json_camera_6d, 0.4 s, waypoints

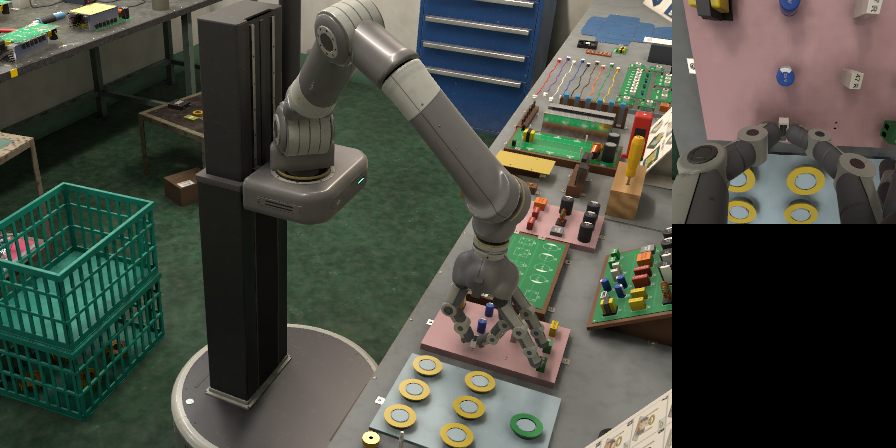R 253 199 1361, -4 87 49, 91 23 -34, 4, tips 0 -15 175, 30 113 166, 0 12 178, -30 113 166. Base. Camera 881, 3 -87 -49
{"arm": {"position": [0.253, 0.199, 1.361], "rotation": [0.414, -0.431, 0.802, 0.910, 0.233, -0.344], "gripper": 0.004, "thumb": [0.000, -0.015, 0.175], "index": [0.030, 0.113, 0.166], "middle": [0.000, 0.012, 0.178], "ring": [-0.030, 0.113, 0.166]}, "base": [0.000, 0.000, 0.000]}

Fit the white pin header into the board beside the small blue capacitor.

{"arm": {"position": [0.266, 0.139, 1.400], "rotation": [0.414, -0.431, 0.802, 0.909, 0.232, -0.345], "gripper": 0.000, "thumb": [0.000, 0.001, 0.168], "index": [0.030, 0.100, 0.174], "middle": [0.000, -0.014, 0.165], "ring": [-0.030, 0.100, 0.174]}, "base": [0.000, 0.000, 0.000]}
